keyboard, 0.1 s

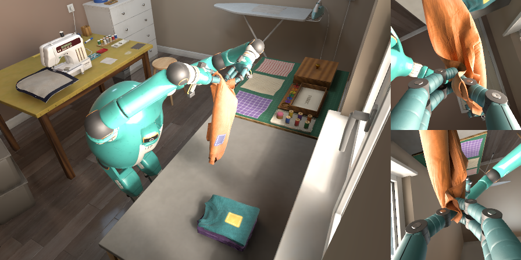R 48 513 960, 52 45 72, -76 -13 63, 0, tips 0 -5 146, 12 4 148, -12 5 147. L 119 617 1084, -58 39 -72, 65 -32 -69, 0, tips 0 7 146, 12 -5 148, -12 -4 147. Base. Camera 1066, -3 62 78, 100 5 0

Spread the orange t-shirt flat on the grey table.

R> a3 f2 w5 e1 j1 L> d8 r5 w2 k1 q1 l3
